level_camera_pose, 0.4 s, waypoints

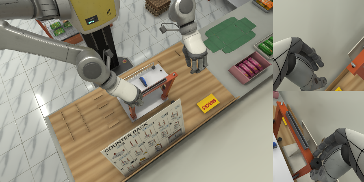R -37 566 200, -1 100 0, 91 0 -41, 32, tips 15 26 134, 26 74 135, 7 75 135, -11 43 71. L 226 549 336, 23 95 -20, -32 27 91, 24, tips 15 -30 134, 25 -70 135, 7 -70 136, -12 -71 132. Base. Camera 1701, -2 92 38, 100 2 0
R491642300499600500591500459032t500500500i500500500m500500500r500500500 L557637334523595480468527591024t500500500i500500500m500500500r500500500 B500500500

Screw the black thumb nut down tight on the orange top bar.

R491642299500600500599500517032
